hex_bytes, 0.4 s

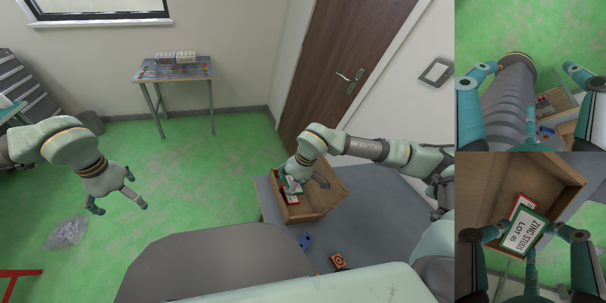R 243 546 320, 0 100 0, -99 0 -11, 57, tips 0 -45 147, 28 17 145, -27 17 145. L -302 450 218, 1 100 0, -13 0 99, 116, tips 0 66 147, 57 -33 146, -57 -33 146. Base. Head -8 48. Camera 649, 0 74 67, 100 0 0

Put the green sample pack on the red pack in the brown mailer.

80474CA29800800800B798008008007908267E88648397F28008008008008008002E8800800800800800800800800800800800800800800
